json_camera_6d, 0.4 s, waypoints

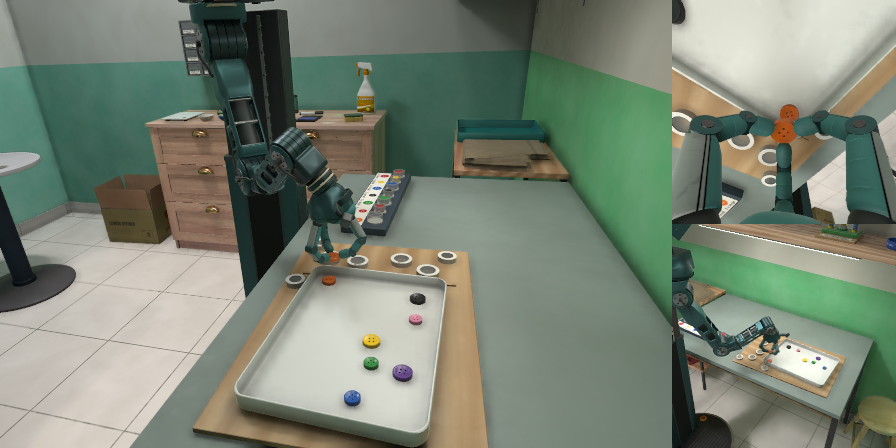R -6 71 904, 4 92 40, -98 -3 18, 25, tips 0 -21 136, 18 10 136, -19 11 136. Base. Camera 509, -4 -91 -41
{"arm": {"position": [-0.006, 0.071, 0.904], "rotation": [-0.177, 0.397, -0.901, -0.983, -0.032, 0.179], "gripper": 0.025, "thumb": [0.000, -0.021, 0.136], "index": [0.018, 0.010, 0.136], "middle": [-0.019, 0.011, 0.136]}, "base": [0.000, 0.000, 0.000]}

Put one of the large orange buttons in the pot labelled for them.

{"arm": {"position": [0.030, 0.030, 0.993], "rotation": [-0.113, 0.404, -0.908, -0.993, -0.008, 0.120], "gripper": 0.011, "thumb": [0.000, -0.017, 0.133], "index": [0.012, 0.006, 0.133], "middle": [-0.013, 0.007, 0.132]}, "base": [0.000, 0.000, 0.000]}
